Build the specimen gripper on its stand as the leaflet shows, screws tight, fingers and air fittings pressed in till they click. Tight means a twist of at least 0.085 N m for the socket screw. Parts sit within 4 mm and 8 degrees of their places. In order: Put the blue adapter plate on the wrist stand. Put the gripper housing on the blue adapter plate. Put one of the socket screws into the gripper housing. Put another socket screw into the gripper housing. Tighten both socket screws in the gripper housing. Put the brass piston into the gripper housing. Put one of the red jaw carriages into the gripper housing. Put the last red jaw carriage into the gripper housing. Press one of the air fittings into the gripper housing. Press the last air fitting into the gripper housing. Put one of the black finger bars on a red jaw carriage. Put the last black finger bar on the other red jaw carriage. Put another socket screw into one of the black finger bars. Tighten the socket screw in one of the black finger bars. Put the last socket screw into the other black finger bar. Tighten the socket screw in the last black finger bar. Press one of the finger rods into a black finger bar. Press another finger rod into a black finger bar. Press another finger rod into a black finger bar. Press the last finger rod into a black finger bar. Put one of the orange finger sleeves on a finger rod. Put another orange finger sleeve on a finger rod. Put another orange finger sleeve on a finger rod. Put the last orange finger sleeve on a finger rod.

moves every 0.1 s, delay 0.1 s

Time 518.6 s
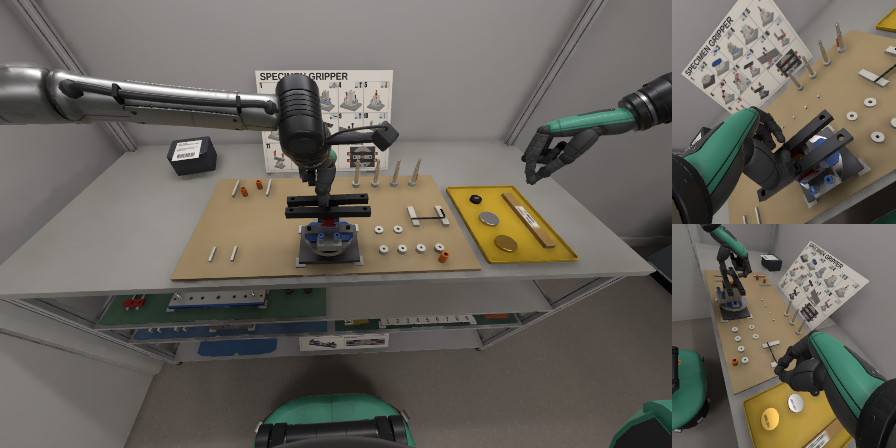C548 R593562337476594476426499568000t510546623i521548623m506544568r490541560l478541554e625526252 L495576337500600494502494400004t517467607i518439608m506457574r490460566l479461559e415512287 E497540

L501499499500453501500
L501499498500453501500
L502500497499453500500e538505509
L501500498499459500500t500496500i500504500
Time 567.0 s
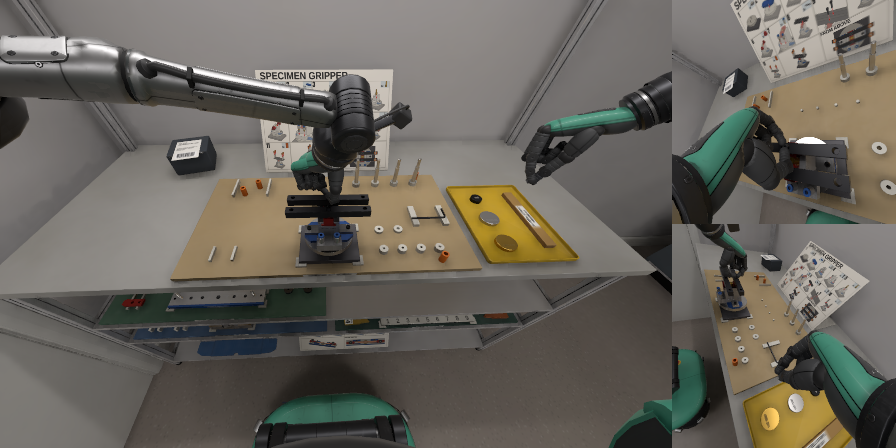C548 R593562337476594476426499568000t510545624i521549623m506544568r490541561l479540555e625526252 L495577337504600494554493416000t517463606i519445609m507455563r490458556l478458551e428509290 E497540

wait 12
L501501500500507501500
L502501500500513501500
Ri500499500 L502501500500510500500
hold
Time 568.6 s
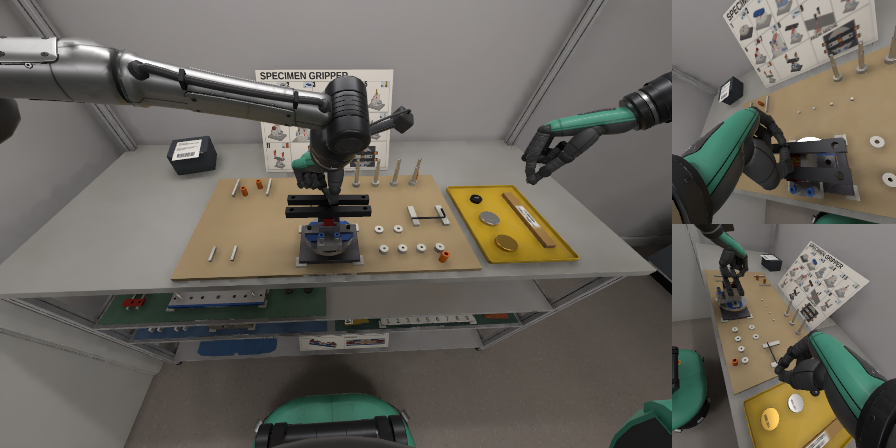C548 R593562337476594476426499568000t510545624i521549623m506544568r490541561l479540555e625526252 L496577337502600494544494411000t518463606i519445609m507455563r490458556l478458551e427509290 E497540

hold
hold
L503501500499506500500
L504501501499511500500t503477484i506523480r500499499e496498498
L503502500500509500500
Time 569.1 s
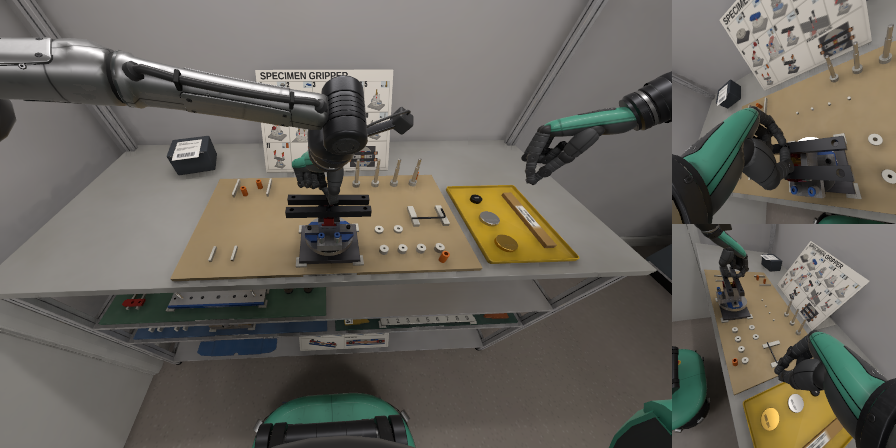C548 R593562337476594476426499568000t510545624i521549624m506544568r490541561l479540555e625526252 L496576337502600494540493409000t518464606i519445609m507455563r490458556l478458551e426509289 E497540

hold
hold
L504502501499506500500
L504502501499511500500
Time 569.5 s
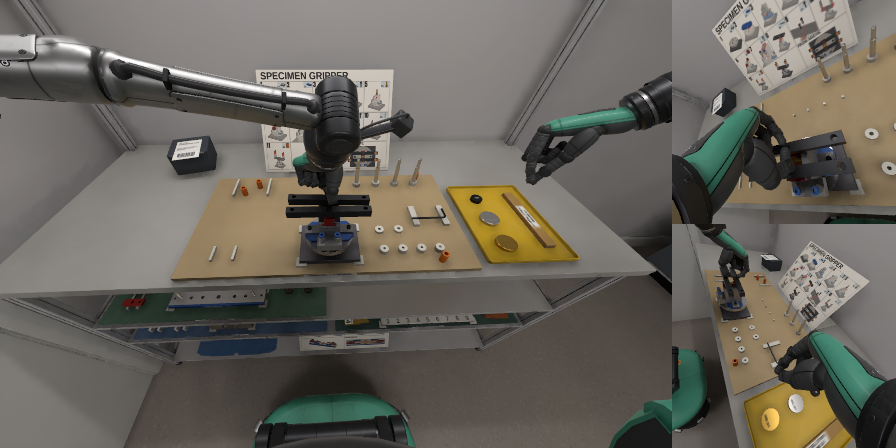C548 R593562337476594476426499568000t510545624i521549624m506544568r490541561l479540555e625526252 L496576337502600494534494406000t519464606i519445609m507455563r490457556l478458551e425508289 E497540

L504502500500509499500
hold
hold
hold
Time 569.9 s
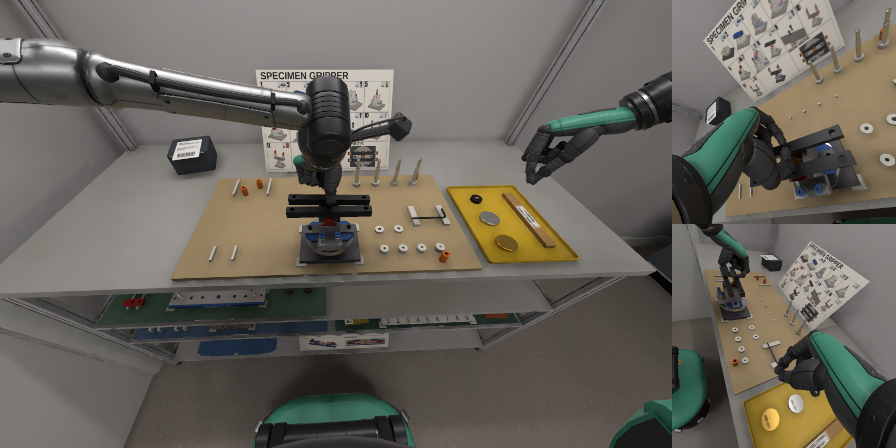C548 R593562337476594476426499568000t510545624i521549624m506544568r490541561l479540555e625526252 L496576337502600494524494403000t519464606i519445609m507455563r490457556l478458551e422509288 E497540

L505502501499507500500
L505502501499512500500
hold
L504502500500503500500
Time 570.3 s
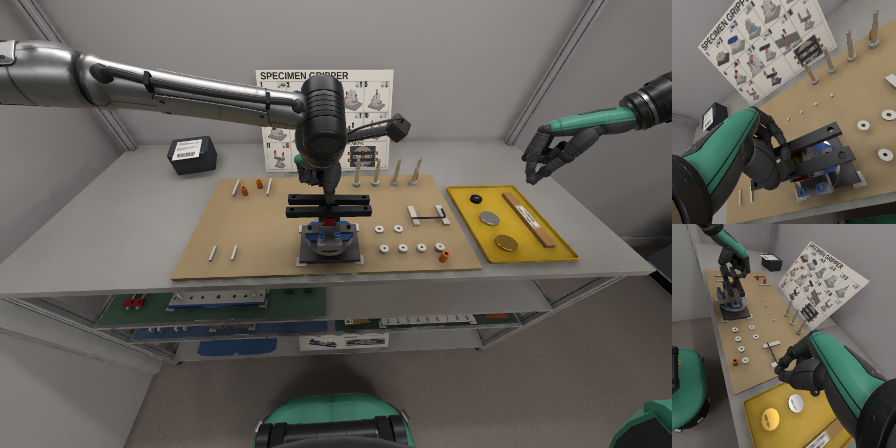C548 R593562337476594476426499568000t510545624i521549624m506544568r490541561l479540555e625526252 L496576337501600493516493401000t519464606i519445609m507455563r490457556l478458551e421509288 E497540

hold
hold
L504502500500507500500
L504502500499512500500
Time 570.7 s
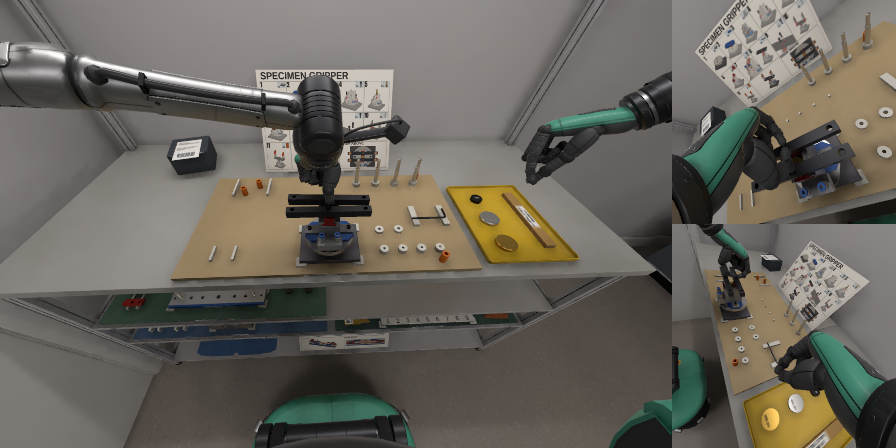C548 R593562337476594476426499568000t510545624i521549624m506544568r490541561l479540555e625526252 L496576337501600494514494401000t519464606i519445609m507455563r490457556l478458551e420509288 E497540

Ri499498499 L504502500499509500500
Lt501477484i506523479
Ri500498499
hold
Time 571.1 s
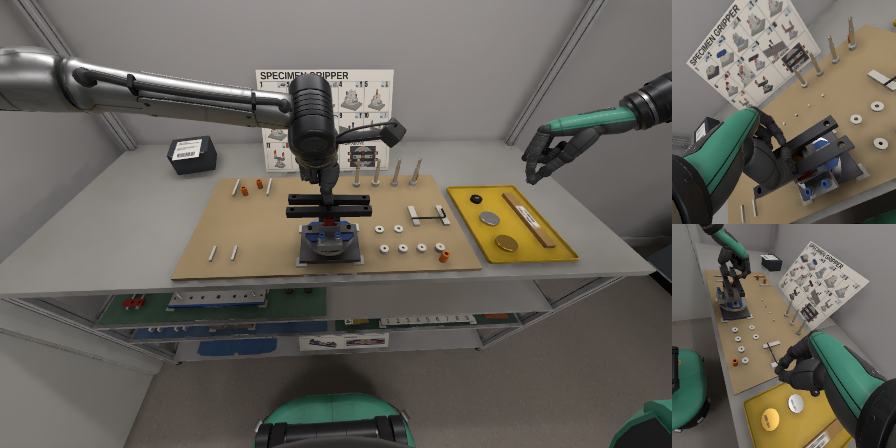C548 R593562337476594476426499568000t509545624i520549623m506544568r490541561l479540555e625526252 L496576337500600493503493400000t520464606i519445609m507455563r490457556l478458551e418510287 E497540

hold
L504502500500506500500
L505502500500511500500
L505502500500509500500t500477485
L504502500
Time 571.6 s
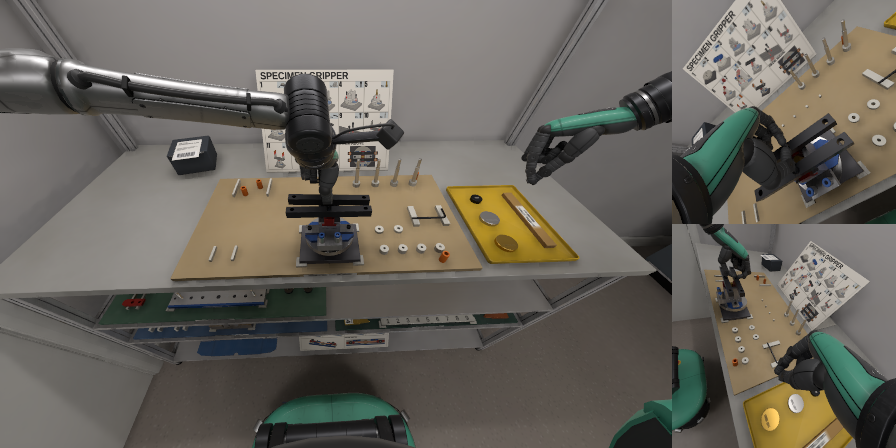C548 R593562337476594476426499568000t510545624i521548623m506544568r490541561l479540555e625526252 L496576337499600494496493400000t520464607i519445609m507455563r490457556l478458551e416511287 E497540

hold
hold
hold
Rt503502500
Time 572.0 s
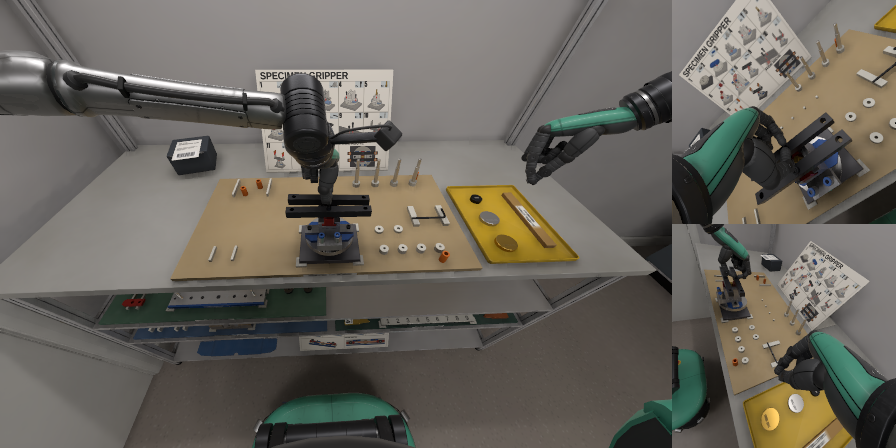C548 R593562337476594476426499568000t510545624i521548623m506544568r490541561l479540555e625526252 L496576337499600494493494400000t519464607i519445609m507455563r490457556l478458551e416511286 E497540

hold
L501502500e500497499
L499502499t500482489i504519485
L498502498t500493497i502507496
Lt500501500i500499500
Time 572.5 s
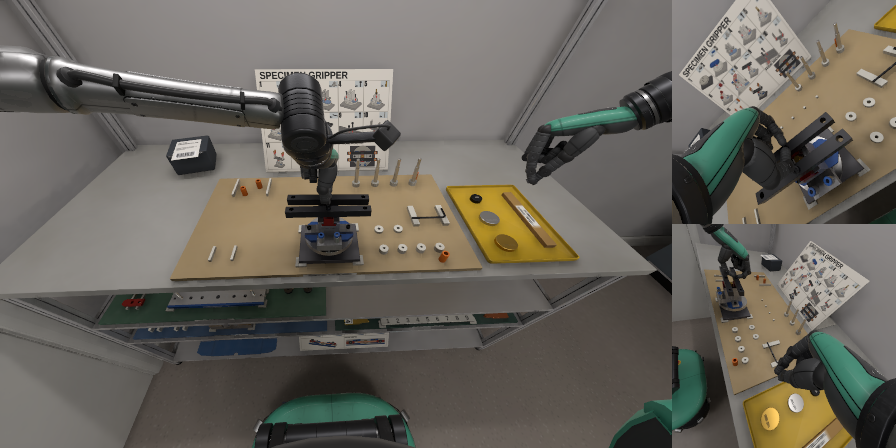C548 R593562336476594476426499568000t510545625i521548623m506544568r490541561l479540555e625525252 L495576337499600494493494400000t519464607i519445609m507455563r490457556l478458551e415510286 E497540

L500502498t500502500
Lt500503500i499498500
Lt500503500i499498500
Lt500504500i499496500
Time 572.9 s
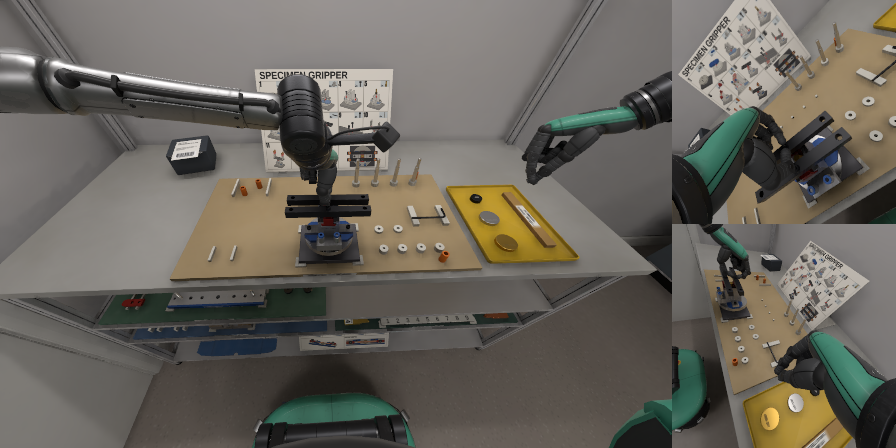C548 R593562336476594476426499568000t510545625i521548623m506544568r490541561l479540555e625525251 L495577337499600494492493401003t519466607i519443608m507455563r490457556l478458551e415510286 E497540

Rt502502500i500499500 Lt500501500i499496500
hold
Li499497501
Rt502502500i499500500m500499501r500500501l500500501
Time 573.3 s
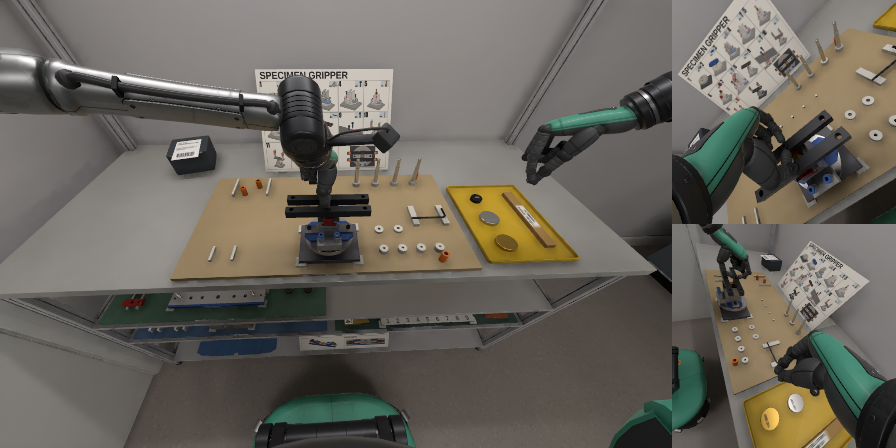C548 R593562337476594476426499568000t510544625i521549624m506545568r490541561l479540555e625525251 L495577337499600493492493401006t519468607i518440608m507455563r490457556l478458551e415510286 E497540

Rl500499501
Rm500499502r500500501l500499501
Rr500500501
Rl500500501
Li500499502
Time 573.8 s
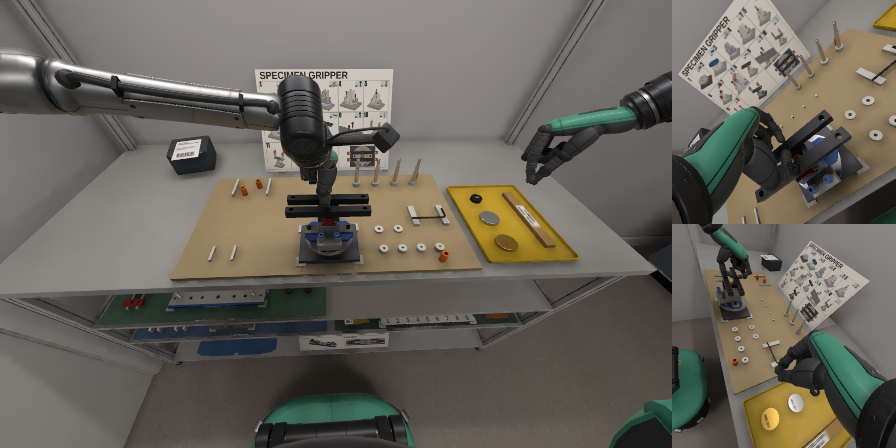C548 R593562337476594476426499568000t510544625i521549624m506544570r490541562l478539556e625525251 L495577337499600493492493401006t519468607i518439608m507455563r490457556l478458551e415510286 E497540

Rt502501500
Rl501500500
hold
Li499499501
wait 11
Li499498501
hold
hold
hold
Li499498502
hold
hold
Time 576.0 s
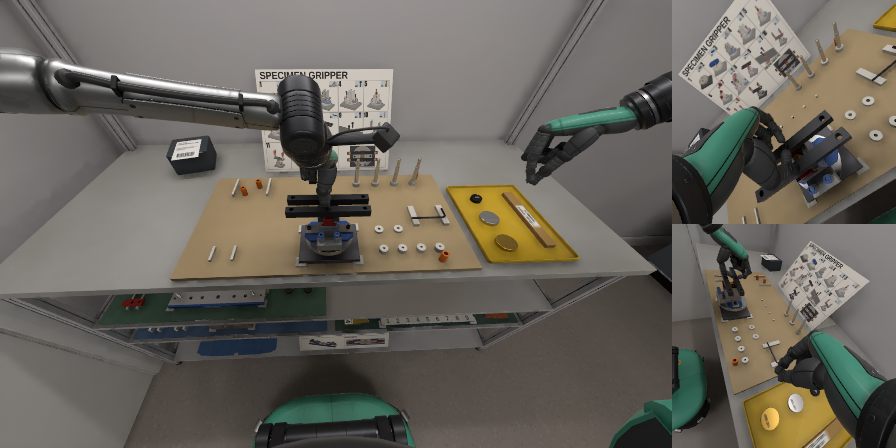C548 R593562337476594476426499568000t510544625i521549624m506544570r490541563l479540557e625525252 L495577337499600494492494401006t519468607i518440608m507455563r490457556l478458551e415510286 E497540

Li500500499m500501504r500501504l500501503
Lt499500500i500501498m500502507r500501503
Lm500502507r500502506l501502506
Lt499499500i500501499m500500506r500501504
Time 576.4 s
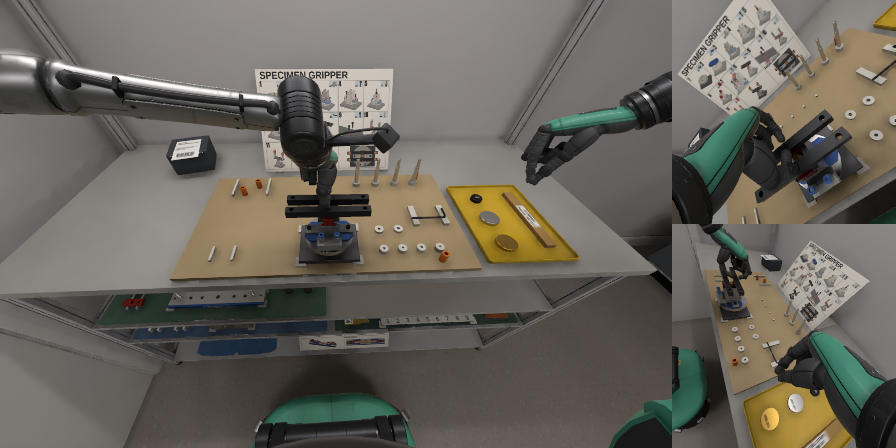C548 R593562336476594476426499568000t510544625i521549624m506544570r490541563l479540557e625525251 L495577337499600493492493401006t518468607i518438609m507456567r490458559l478459553e415510286 E497540

Lm500500502l500500503
Lm500500502r500500502l500500502
Lm500500502r500500502
Lr500500502
Lm500500502r500500502l501500501
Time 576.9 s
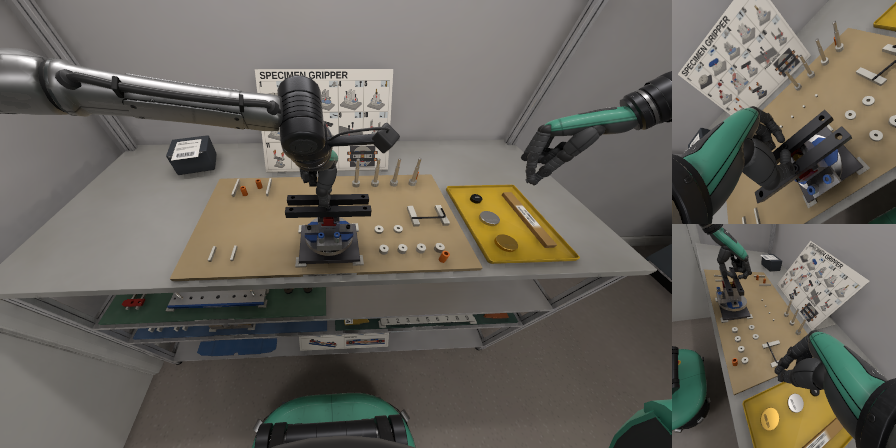C548 R593562336476594476426499568000t510544625i521549624m506544570r490541563l479540557e625525251 L495577337499600493492493401004t518467607i518439608m507457573r490459564l478461558e415510286 E497540

Lt500497500i501504500
L500499501t500496500i501505500
Li500503500
L500500501t500499499i500503498
Lt501491494i502510493m500500498r500500498l500500498
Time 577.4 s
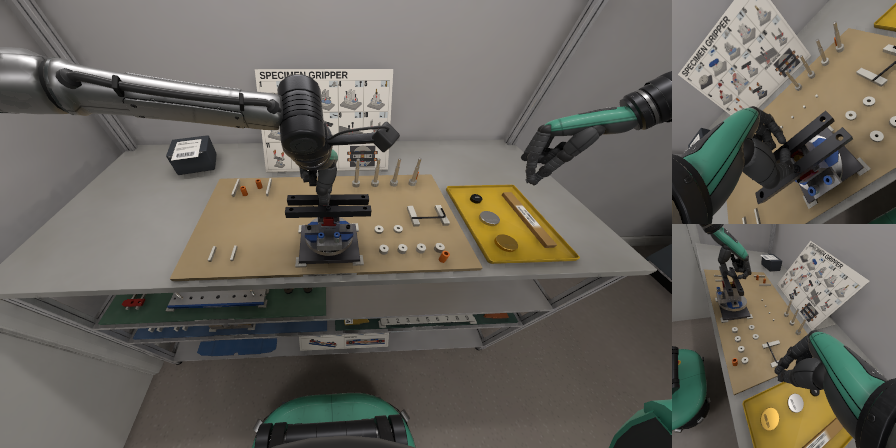C548 R593562336476594476426499568000t510544625i521549624m506544570r490541563l479540557e625525251 L495577337499600493492493401001t517465607i518441609m507457574r490459565l479461559e415510286 E497540

L500500500t503483488i504518487m500500497r500500497
Lt503478485i505522484m500500497r500500497l501500497
Li505522483m500500497r500500497
Lt504477485i506523483m500500497r500500497l501499498
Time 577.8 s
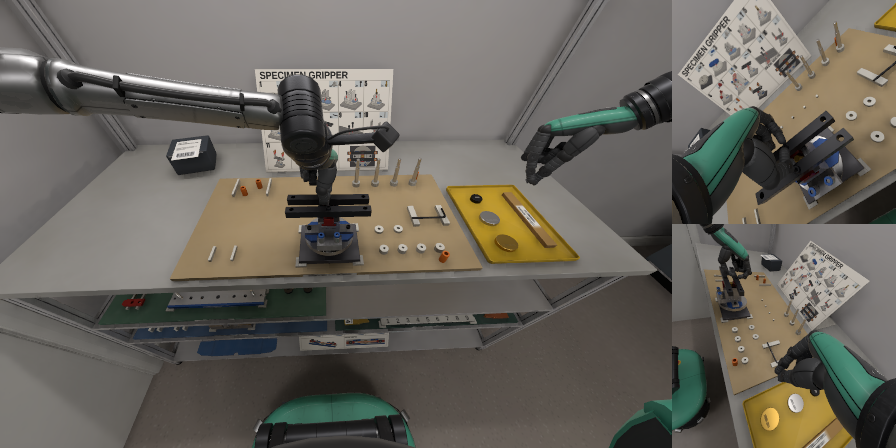C548 R593562336476594476426499568000t510544625i521549624m506544570r490541563l479540557e625525251 L495577337499600494492493401000t517464606i518442608m507457571r490460562l479461557e415510286 E497540

Lm500500497r500500497l500500498
Li506523482m500500497r500500497l500500498
Lm500500497r500499497l500500498
Li506523482m500500497l500499498
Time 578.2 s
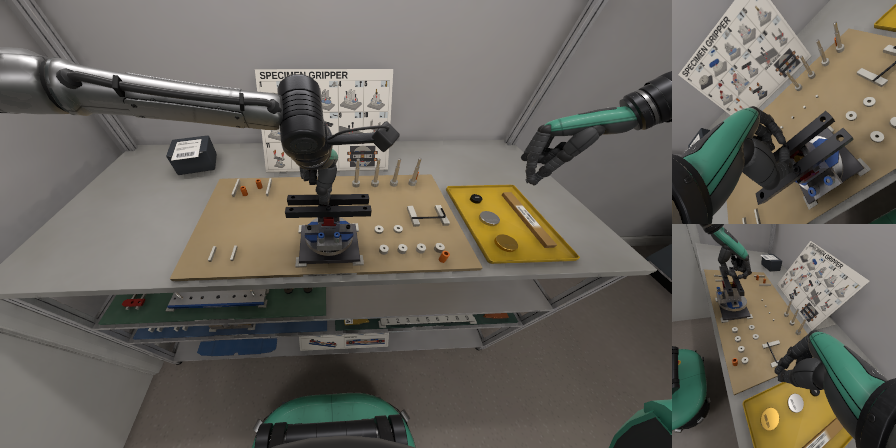C548 R593562337476594476426499568000t510544625i521549624m506544570r490541563l479540557e625525251 L495577337499600494492494400000t517464606i518442609m507457567r490460559l479460554e415510286 E497540

Lm500500497r500499498l500499498
Lm500499498r500499498
Lm500499498l500499499
Lm500499499r499499499l500499499
Lm500499499r499499499
hold
